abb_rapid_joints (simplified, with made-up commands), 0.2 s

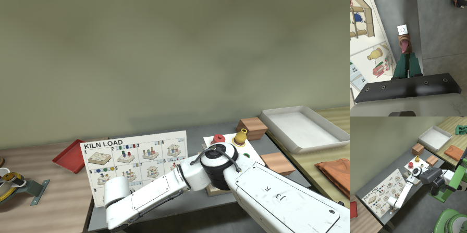R joints 7 60 -113 88 58 -69 12, 726 298 797, 0 0 -100, -99 16 0, 12. Torso joints 556. Base. Camera 522 169 1485, 71 -23 -67, -31 -95 0
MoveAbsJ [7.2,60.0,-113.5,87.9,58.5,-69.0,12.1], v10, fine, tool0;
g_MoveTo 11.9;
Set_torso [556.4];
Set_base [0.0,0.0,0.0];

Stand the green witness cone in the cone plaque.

MoveAbsJ [8.7,61.8,-112.3,92.2,59.2,-71.7,13.2], v150, fine, tool0;
g_MoveTo 8.1;
Set_base [-0.1,-0.1,0.0];
